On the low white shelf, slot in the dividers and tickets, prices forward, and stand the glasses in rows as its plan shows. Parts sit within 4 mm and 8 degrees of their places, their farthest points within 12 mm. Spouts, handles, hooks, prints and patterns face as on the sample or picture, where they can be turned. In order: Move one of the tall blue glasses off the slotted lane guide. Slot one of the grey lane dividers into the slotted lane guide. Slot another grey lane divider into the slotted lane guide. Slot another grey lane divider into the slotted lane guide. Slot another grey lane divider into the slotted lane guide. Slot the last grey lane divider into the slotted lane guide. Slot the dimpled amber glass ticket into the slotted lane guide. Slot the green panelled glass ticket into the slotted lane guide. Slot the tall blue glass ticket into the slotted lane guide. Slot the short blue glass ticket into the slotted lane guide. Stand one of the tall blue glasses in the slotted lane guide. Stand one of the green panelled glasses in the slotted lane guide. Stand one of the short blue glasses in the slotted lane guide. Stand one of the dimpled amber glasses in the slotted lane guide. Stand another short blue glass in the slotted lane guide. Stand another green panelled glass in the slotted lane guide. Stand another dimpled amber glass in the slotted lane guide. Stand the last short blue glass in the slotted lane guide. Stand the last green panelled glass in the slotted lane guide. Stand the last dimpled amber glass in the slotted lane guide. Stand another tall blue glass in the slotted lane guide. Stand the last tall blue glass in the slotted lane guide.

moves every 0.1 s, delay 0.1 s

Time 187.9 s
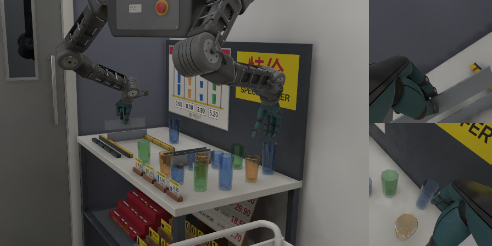C511 R571583601476597500556514582096t515488623i521606624m504606625r487607622e511512517 L428605758497600509552509415000t515459625i524447626m506446625r490458556e386519671

L480512544501499500500e520506519
L486517532501499500500
L493520517
L498517506
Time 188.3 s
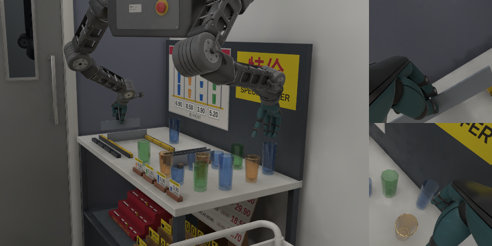C511 R571583602476597500556514582096t515488623i521606624m504606625r487607622e511512517 L421610774497599510553510416000t515459625i524447626m506446625r490458556e393521678

L500510501
hold
hold
hold
hold
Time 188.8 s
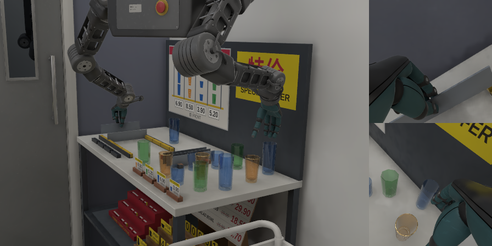C511 R571583601476597500556514582096t515488623i521606624m504606625r487607622e511512517 L420613775497599510553510416000t515459625i524447626m506446625r490458556e397523679

L499502499
L499505499500499500500
L499507499
L500507500
L501508500
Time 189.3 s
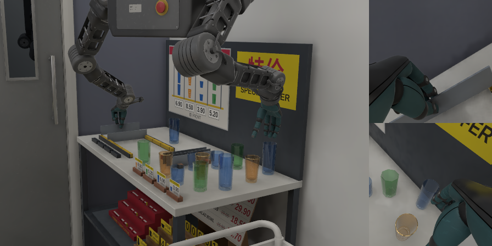C511 R571583601476597500556514582096t515488623i521606624m504606625r487607622e511512517 L420615774497599510554510416000t515459625i524447626m506446625r490458556e397524679

L501509500
L501510500
L501513498
L501512497
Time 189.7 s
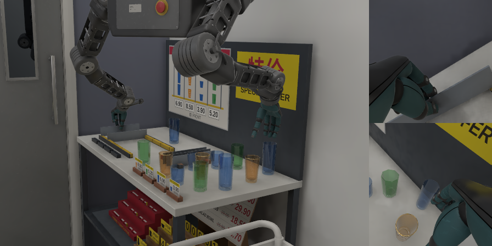C511 R571583602476597500556514582096t515488623i521606624m504606625r487607622e511512517 L420617775497599511554511416000t514459624i524447626m506446625r490458556e400525679

hold
hold
L500503497t505480492i497512495m499510495
L500500497t504480492i497511495
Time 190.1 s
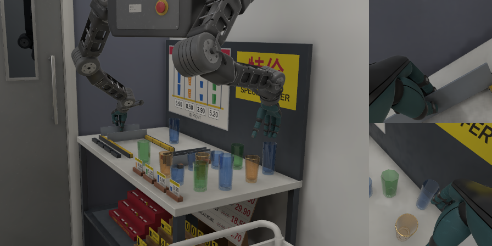C511 R571583602476597500556514582096t515488623i521606624m504606625r487607622e511512517 L420619775497599511554511416000t514459624i524447626m506446625r490458556e401526679

Lt501493498i499504499m500503499
Lt500501500i500499500m500499500
Lt500503500i500497500m500497500
Lt500505500i500495500m500495500
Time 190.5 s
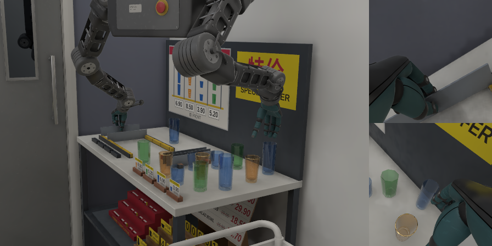C511 R571583602476597500556514582096t515488623i521606624m504606625r487607622e511512517 L420618775497599510554511416000t514459624i524446626m506445626r490458556e400526679

Lt500509500i500489500m500492500r500501504
Lt500507500i499493499m500495500r500501505
Lt501504500i499497499m500498500r500501506
Li500501500r500501505
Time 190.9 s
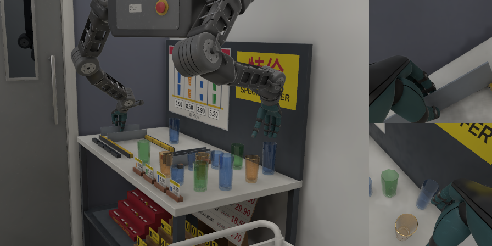C511 R571583601476597500556514582096t515488623i521606624m504606625r487607622e511512517 L420619774497599510554510416015t514467624i524437626m506437625r490458559e400526679

Lr500501505
L500498500i500501500
L500489500
L500480500
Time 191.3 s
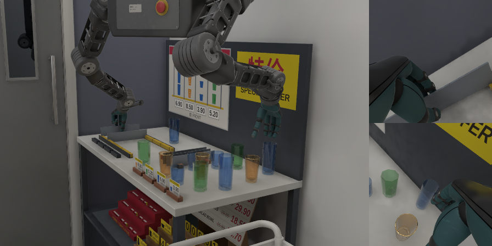C511 R571583601476597500556514582096t515488623i521606624m504606625r487607622e511512517 L420619774497599510554510416016t515468624i524438626m506438625r490460565e400525679

L498478501499501500500
L497483501498502500500
L497491501497502500500
L497496500497503500500
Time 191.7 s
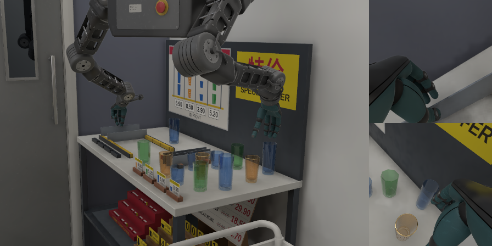C511 R571583602476597500556514582096t515488623i521606624m504606625r487607622e511512517 L420611774497600509553509416015t515468624i524438625m506438625r490460566e395522678

L499500500497502500500
L499500500
hold
Lt500495500i500505500m500505500
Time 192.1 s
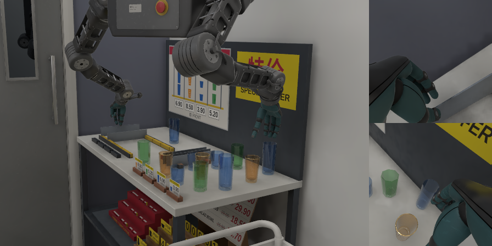C511 R571583602476597500556514582096t515488623i521606624m504606625r487607622e511512517 L419610774497600506551506414015t515468624i524438625m506438625r490460566e394521679

hold
Lt500495500i500506500m500505500
Lt500495500i500506500m500505500
Lt500496500i500506500m500505500
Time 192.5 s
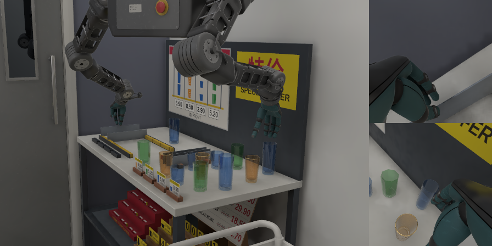C511 R571583601476597500556514582096t515488623i521606624m504606625r487607622e511512517 L419610774497600506551506414006t515464624i524443626m506442626r490460566e394521679

Lt500495500i500505500m500505500
L500501500t500497499i500503499m500502499
L500505500t501485495i498508497m500507497r500500498
L500509499t503473488i496514494m499513493r500500497
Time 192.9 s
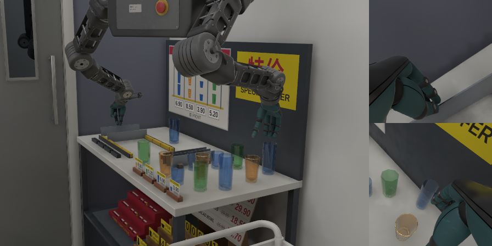C511 R571583601476597500556514582096t515488623i521606624m504606625r487607622e511512517 L419610774497600506551506414000t515459625i524449626m506448625r490460566e394521679

L501512499t504471485i496515493m499514492r500500497
L501514497t504473486r500500497e506504502
L501518494t505470482i496519491m500515491r500500497
L502522492r500500497
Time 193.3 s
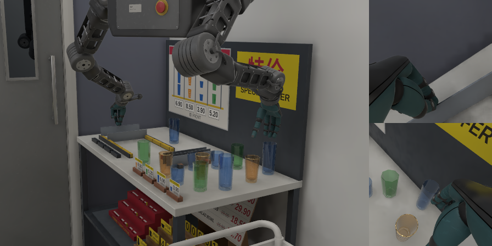C511 R571583602476597500556514582096t515488623i521606624m504606625r487607622e511512517 L419612776497600507551507414000t513454623i518447626m505450624r490460562e396522680

L503526489t506471483i499521490r500500497
L504527488r500499497
L504528487i495515492
L504526487r500499498
